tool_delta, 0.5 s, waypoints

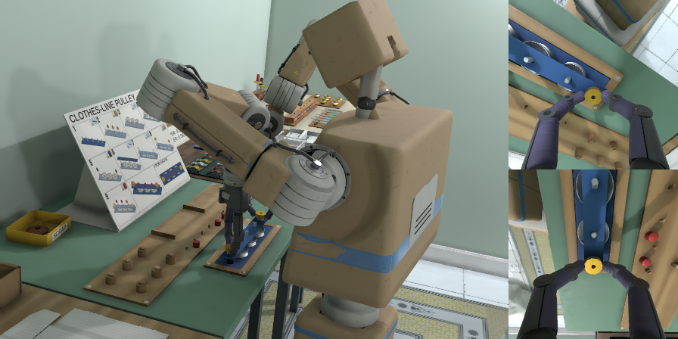R 72 588 1403, 0 100 0, -94 0 34, 23, tips 0 -20 146, 0 20 146. L 4 588 1202, 0 100 0, 25 0 -97, 22, tips 0 19 146, 0 -19 146. Base. Camera 635, 3 32 95, 100 -9 0

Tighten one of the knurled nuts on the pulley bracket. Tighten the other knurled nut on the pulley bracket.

R500500500499500593484t500515494i500478491 L500500500501500594484t500485494i500521491 B500500500
